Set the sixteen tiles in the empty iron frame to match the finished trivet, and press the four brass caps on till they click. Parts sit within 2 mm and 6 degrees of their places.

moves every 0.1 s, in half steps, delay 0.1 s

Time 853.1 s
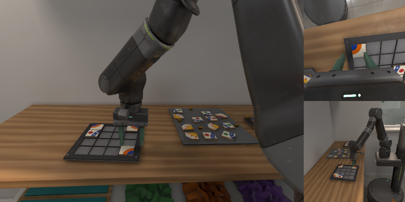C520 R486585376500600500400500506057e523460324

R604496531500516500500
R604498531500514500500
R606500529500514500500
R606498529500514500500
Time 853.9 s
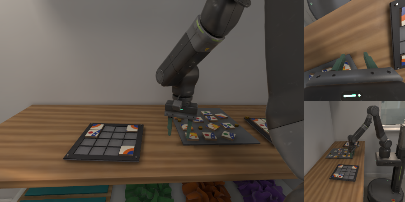C520 R530584389499600499404500528057e543455330

R604498529500514500500
R604498531500514500500
R604500531500514498500
R604500531500516498500
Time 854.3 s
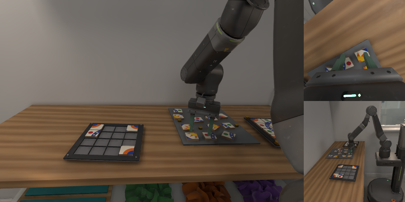C520 R552584396499600500407499538057e553456335

R604502529502516498500
R600504529502514498500
R587512527500514498500
R571520520500514500500
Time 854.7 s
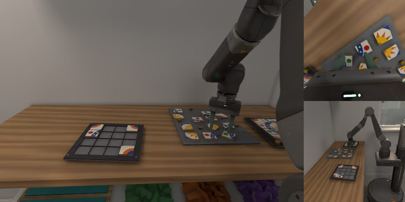C520 R574585402500600500412500548057e562458341

R543522509500514500500
R517518504502512498500
R502510500
R500502498500502500500
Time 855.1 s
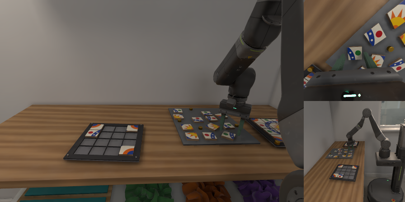C520 R584589405500600500418500557057e567461346

hold
hold
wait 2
R498500496
R496500496
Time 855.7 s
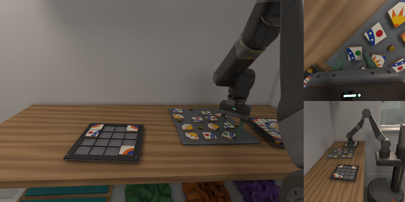C520 R584590405500600500418500557057e567461347

hold
hold
hold
R500510498
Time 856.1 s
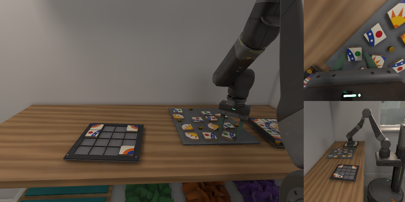C520 R584590405500600500418500557057e567461347

R498518500500502500481
R498516500
hold
hold
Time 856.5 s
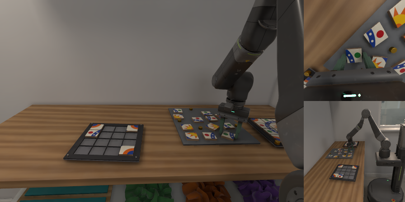C520 R584593405500600499419500558047e567463349

hold
hold
R500482498
R496466496502498500500
R471458495502494500500
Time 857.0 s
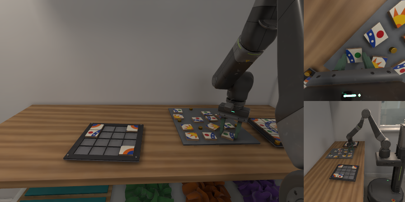C520 R584592405500600499419500558047e567462348

R443460490500490500500
R416472489500490500500
R400484487500490500500
R394494485500488500500
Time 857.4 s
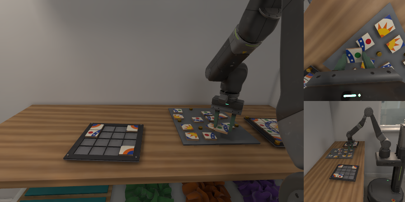C520 R573584404500600500415500553047e562458341

R394498483500488500500
R394500483500488502500
R392498484500488502500
R392498486500488502500
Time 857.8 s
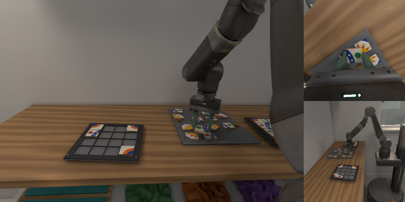C520 R550583401500600500411500546047e551457338

R394498485500490500500
R394500485498490500500
R394500485500488502500
R394498485500488502500
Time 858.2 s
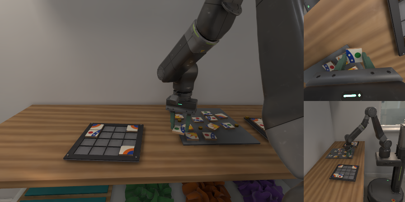C520 R527583398501600500408501538047e541458335

R396498483500488502500
R394498485500488502500
R394498485500488502500
R394498485500490500500
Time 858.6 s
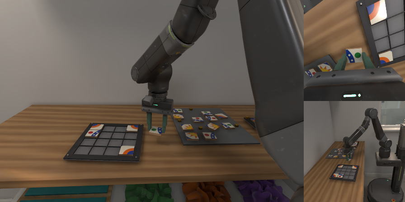C520 R504583396500600500405500530047e531461334

R394498485500490500500
R396500485500488502500
R396498485500488502500
R396498485500488502500
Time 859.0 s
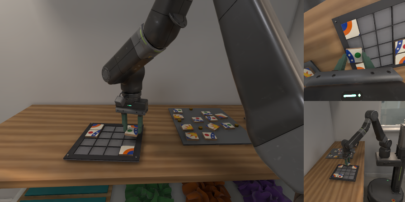C520 R480583393501600500402501522047e519466333

R396498485500488500500
R396500485500490500500
R398502485500490502500
R408510488500488502500
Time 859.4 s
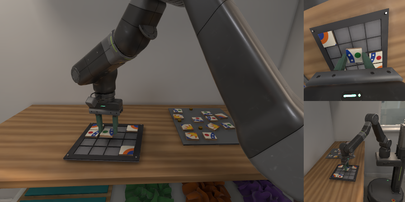C520 R457583390501600500401501514047e507473332

R426516490500488502500
R457520493500490502500
R485516496500492502500
R498508498500494500500
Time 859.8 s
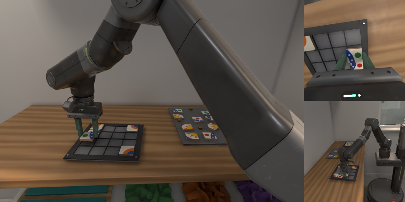C520 R441587388501600500400501505047e498481332

hold
hold
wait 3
R504498498
R506498497
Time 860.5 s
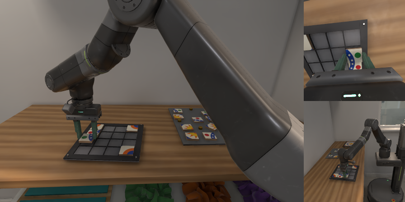C520 R441588388501600500400501503047e497482332

hold
hold
hold
R502504500
R500510498
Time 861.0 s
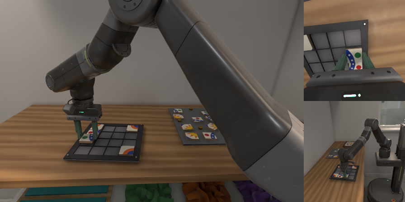C520 R441588388501600500400501503047e497481332

R500514498
R502512498
hold
hold
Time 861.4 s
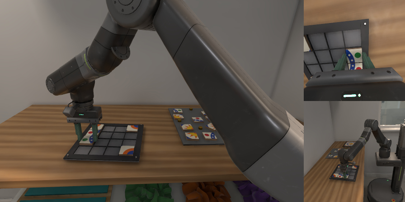C520 R441591388501600500400501503047e497483333

hold
R502498498500500502510
hold
R502498498500500500500
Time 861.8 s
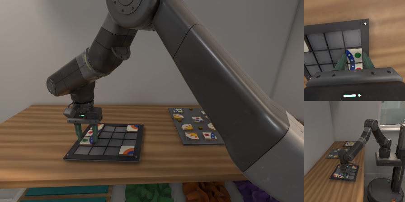C520 R441592388500600500400500503047e497483333

hold
hold
hold
R502482500
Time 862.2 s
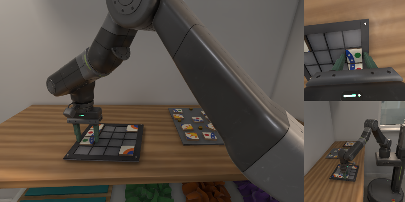C520 R441592388500600500400500503057e497483333

R508468501
R532462513500498500500
R561468524
R586480535500498500500
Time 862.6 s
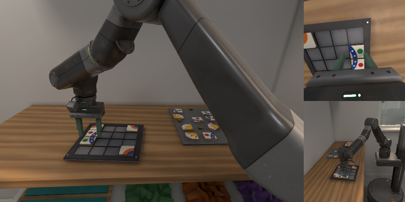C520 R445586390500600500400500502057e499480332

R599490540500496500500
R605496541
R605496541500498500500
R605496543500498500500
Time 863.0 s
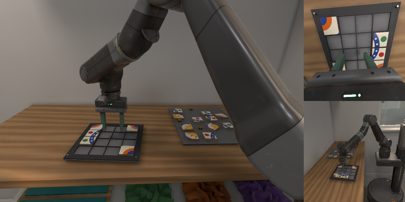C520 R466584398500600500400500500057e510473336

R605498543500496500500
R605498543
R605498541502498500500
R605498541502498498500
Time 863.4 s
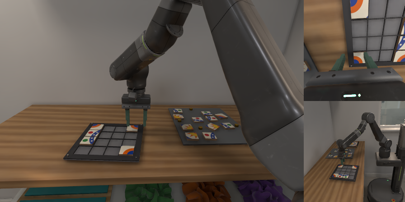C520 R489584408500600500400500498057e521470341

R605498541500498498500
R605500541500496500500
R605498543
R605498541
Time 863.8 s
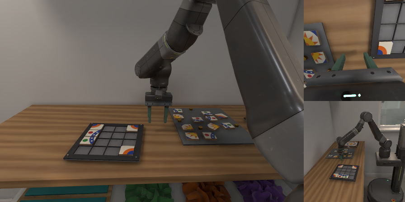C520 R511584417499600500400499495057e531468346

R605498541500498498500
R603498543500496498500
R603498543
R605500541502498500500
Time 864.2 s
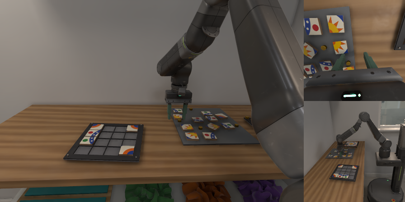C520 R533584426500600500400500494057e541469352

R605498541502498500500
R603498541500496500500
R603498543
R603500543500498498500
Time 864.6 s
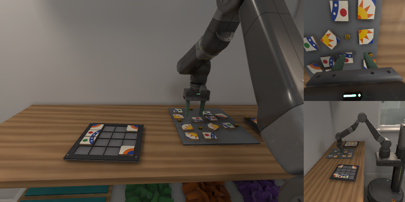C520 R555584435499600500400499491057e552472359

R601504539502498498500
R588512535502496500500
R573520528
R544522517500498498500
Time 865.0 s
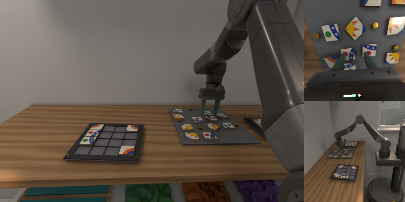C520 R576586444499600500401499489057e562477365

R517520506500498498500
R500510500
hold
hold
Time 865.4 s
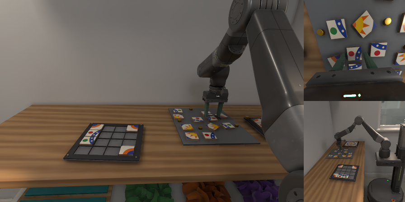C520 R579590446500600500401500488057e564481369

R500498498
hold
hold
R498498498
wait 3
R500510498
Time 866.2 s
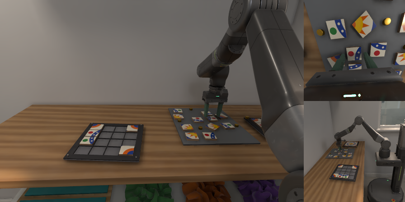C520 R579589446500600500401500488057e564481369

R500522498500500500481
R500518498
hold
hold
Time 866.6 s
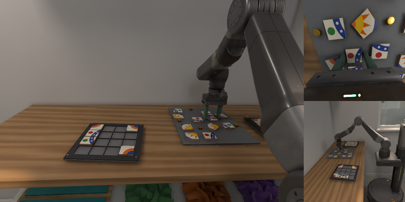C520 R579593446500600500401500488048e564482370

hold
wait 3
R500482498
R495466494
R474456483
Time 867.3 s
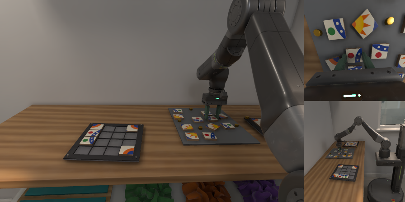C520 R579592446500600500401500488047e564481370

R448460467500502500500
R422472452500504500500
R407486444500504500500
R403494440500504500500
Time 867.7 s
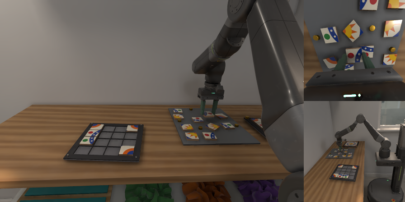C520 R569584440500600500401500490047e559474363

R403496440
R403498440500502502500
R403498440500504502500
R403498440498504500500
